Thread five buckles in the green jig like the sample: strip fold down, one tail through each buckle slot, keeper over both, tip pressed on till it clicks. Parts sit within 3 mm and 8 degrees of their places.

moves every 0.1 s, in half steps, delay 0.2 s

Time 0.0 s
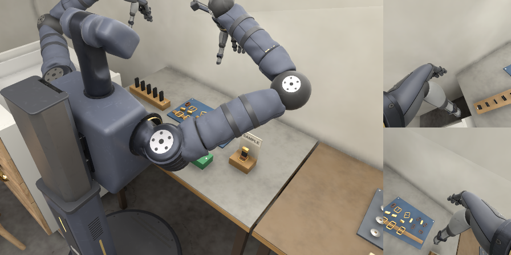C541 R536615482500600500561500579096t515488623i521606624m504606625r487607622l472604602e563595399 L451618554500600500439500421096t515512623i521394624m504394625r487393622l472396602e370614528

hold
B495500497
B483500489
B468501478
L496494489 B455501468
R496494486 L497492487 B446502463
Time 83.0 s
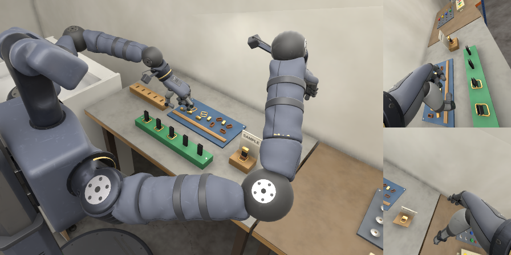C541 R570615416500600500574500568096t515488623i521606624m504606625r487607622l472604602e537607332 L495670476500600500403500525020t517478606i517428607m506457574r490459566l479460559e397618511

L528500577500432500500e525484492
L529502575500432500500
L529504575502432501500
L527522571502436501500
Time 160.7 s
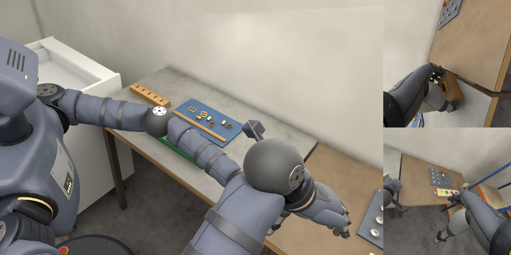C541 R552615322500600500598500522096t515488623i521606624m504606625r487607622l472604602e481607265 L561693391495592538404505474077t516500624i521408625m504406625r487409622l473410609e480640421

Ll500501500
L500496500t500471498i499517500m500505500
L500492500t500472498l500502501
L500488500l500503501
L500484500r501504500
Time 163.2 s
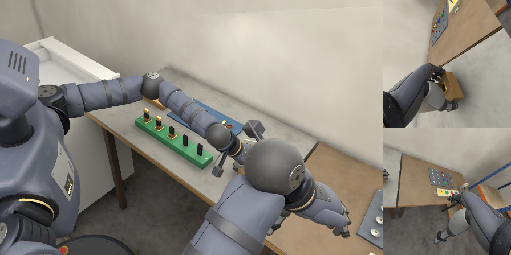C541 R552615322500600500598500522096t515488623i521606624m504606625r487607622l472604602e481608266 L556689416516594531406505532073t514497625i521409625m504408625r488408622l473411609e471638466

L485500560503538500500e455494559
L487500554504536498500t501472498e462494547
L490508538503524497500e472502531
L495512519501512498500e485506516
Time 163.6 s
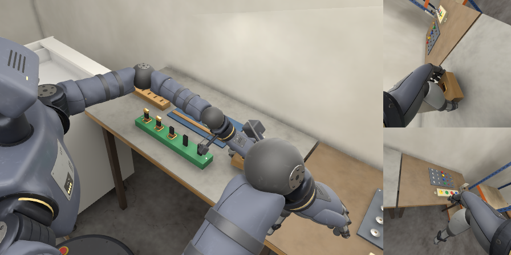C541 R552615322500600500598500522096t515488623i521606624m504606625r487607622l472604602e481607265 L553690429525593527419505558073t514497625i521409625m504408625r488408622l473411609e462638480

L498512506e497502503
L500508500
L500502500
L498502499
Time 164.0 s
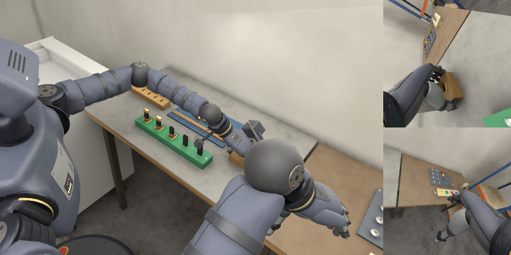C541 R552615322500600500598500522096t515488623i521606624m504606625r487607622l472604602e481608265 L552692433528593526424505565073t515497625i521409625m504408625r488409622l473411609e458638485

hold
hold
hold
hold
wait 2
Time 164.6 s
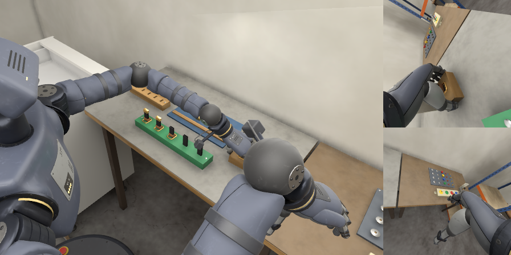C541 R552615322500600500598500522096t515488623i521606624m504606625r487607622l472604602e481608266 L552693432528592526424505565073t515497625i521409625m504408625r488409622l473411609e458639484

hold
L500500500500502500500t500486500i500509500m500502500r500502500l500499500
Lt499500500i500500501m500501500r500500501l499500500
L499500502t500501500i500498500m500498500r500498500l500499500
Lt500502500i500497500m500497500r500497500l500498499
Lt500503500i500497500m500496500r500496500l500497499
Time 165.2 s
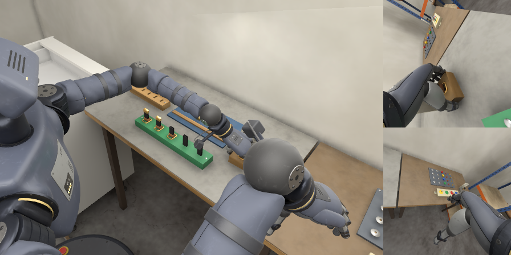C541 R552615322500600500598500522096t515488623i521606624m504606625r487607622l472604602e481608266 L552693432528592525425505565076t515499624i521407626m504408625r488408622l473410609e458639484

L500500500t500508500i500493500m500492500r500492500l499490496
Lt500512499i500490499m500489500r500490500l499488494
Li500491499m500491500r500490500
Ll499494497
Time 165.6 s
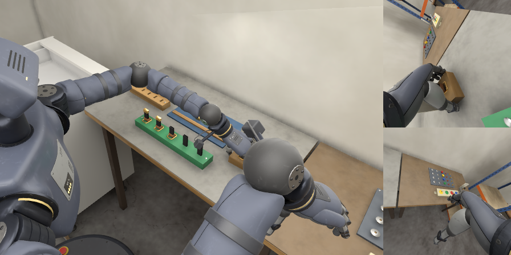C541 R552615322500600500598500522096t515488623i521606624m504606625r487607622l472604602e481608266 L552693433528592525425505565089t515505625i521401626m504401626r487401622l473403606e458639485

hold
L497492497
L492476494
L486448489499500502500
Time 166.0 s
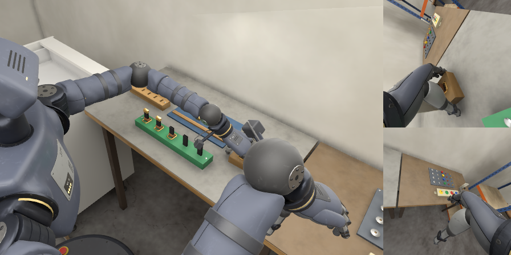C541 R552615322500600500598500522096t515488623i521606624m504606625r487607622l472604602e481608266 L552693432528592525425505565096t515512623i521396625m504394626r487393622l472396602e458639485

L481418482496500505500
L482394481490500510500
L489384486482500516500
L486394504478492518500e496456502
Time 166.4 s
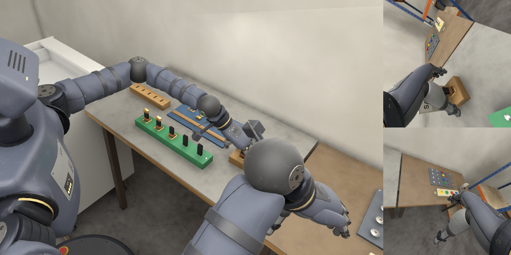C541 R552615322500600500598500522096t515488623i521606624m504606625r487607622l472604602e481608266 L549680429526594523425505565096t515512623i521396625m504394626r487393622l472395602e457634485

L479420529479480514500e478462518
L467452563484464507500
L454478592488446506500
L445490610490436502500
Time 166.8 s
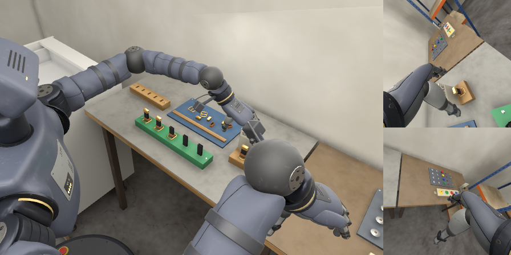C541 R552615322500600500598500522096t515488623i521606624m504606625r487607622l472604602e481607265 L545661432515598511418506557096t515512623i521396625m504394626r487393622l472395602e456625487

L444494614492432501500
L444498614492432501500e425496545
L444504614492432504500e433496535
L444512614492432504500e436506531
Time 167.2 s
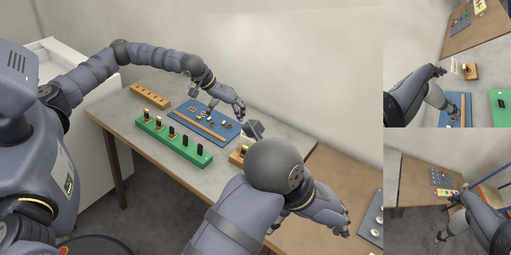C541 R552615322500600500598500522096t515488623i521606624m504606625r487607622l472604602e481608266 L533658455509599509401508513096t515512623i521396625m504394626r487393622l472395602e441624498

L445520612493434502500e440512526
L445526612492434501500e440514523
L445532612493434502500e446512518
L448530605493438502500e456510513
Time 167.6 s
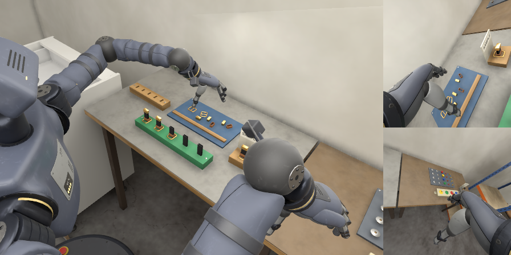C541 R552615322500600500598500522096t515488623i521606624m504606625r487607622l472604602e481607265 L521661479504600506407506464096t515512623i521396625m504394626r487393622l472395602e427625505

L455526590495446503500e467508509
L466520570495460503500
L478514546497474503500
L488506524499486502500
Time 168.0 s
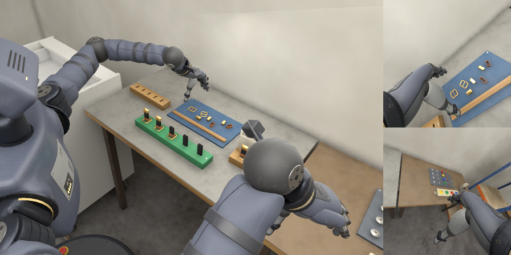C541 R552615322500600500598500522096t515488623i521606624m504606625r487607622l472604602e481608266 L511667499501600501430502429096t515512623i521396625m504394626r487393622l472395602e417627508

L495502509502494501500
L499500502
hold
hold
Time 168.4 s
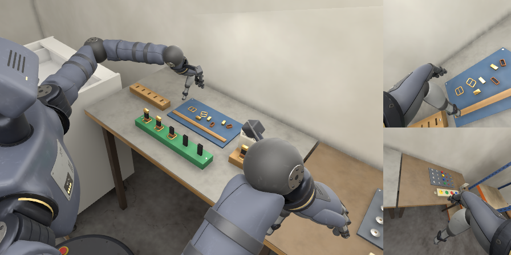C541 R552615322500600500598500522096t515488623i521606624m504606625r487607622l472604602e481607266 L508669504500600501437501422096t515512623i521396625m504394626r487393622l472395602e415628509

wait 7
Li499498499m500504500
Li498498499m500521496r500515501l500505503
Li496498499m501548481r501549490l502529507
Li495498499m502554458r502561465l506558492
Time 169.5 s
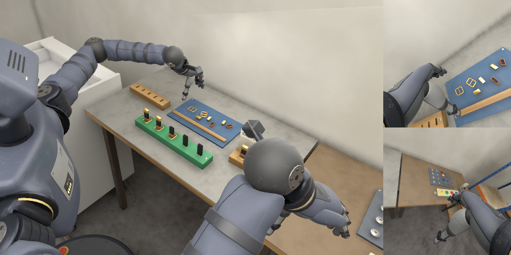C541 R552615322500600500598500522096t515488623i521606624m504606625r487607622l472604602e481607266 L508669504500600501437501422096t515512623i521396625m504397625r487393622l472396602e415628509

Lm502537455r502547449l507559463
Lr502519459l504533454
Ll501508466
Lm500501496l500498487
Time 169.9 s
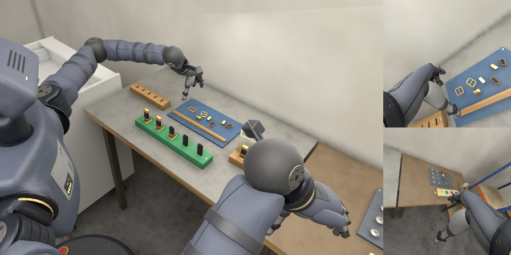C541 R552615322500600500598500522096t515488623i521606624m504606625r487607622l472604602e481607266 L508669504500600501437501422072t515512623i515395624m506455581r489459581l479460583e415628508

Lr500500495l501499495
Lr500500498
Lt500498501i500501500r500500497
L499506502t500486501i500509501
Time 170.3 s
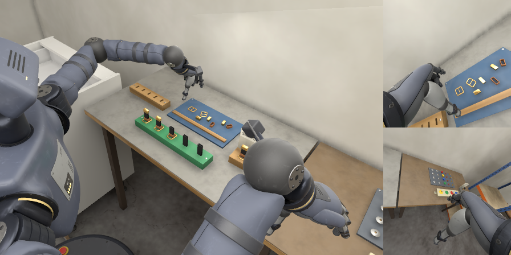C541 R552615322500600500598500522096t515488623i521606624m504606625r487607622l472604602e481607266 L508669504500600501437501422071t515512623i515395624m506456574r490460568l479461560e415628508

L499516504t500484500i500512501
L498536512t500487501i500515496
L498558519497500500500i500514489
L498566522t500499499i501514483
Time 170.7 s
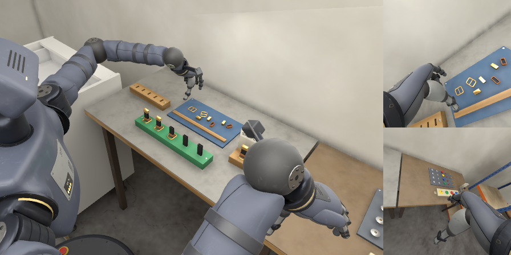C541 R552615322500600500598500522096t515488623i521606624m504606625r487607622l472604602e481607266 L508671505500600501437501422053t515500624i515406625m506456574r490460567l479461559e415628509

L499562517t500501497i501511487
L498548512t500497493i500503493
L498532506t500491487i500503499
L500516503t500489484i500502500
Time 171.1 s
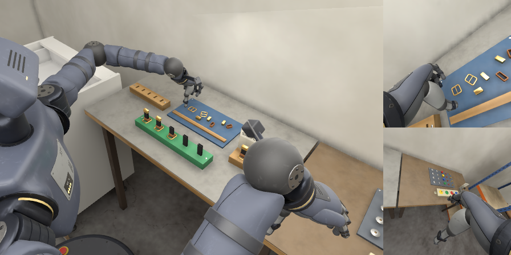C541 R552615322500600500598500522096t515488623i521606624m504606625r487607622l472604602e481607266 L508684509499600500437499422040t515496624i516424608m506456574r490460567l479461559e413632509

Lt501490487
Lt500500501i501503499
L498500499t500496502i501507498m500500498r500499498l500500498
Lt500498498i500501500m500500501r500499500l500500501
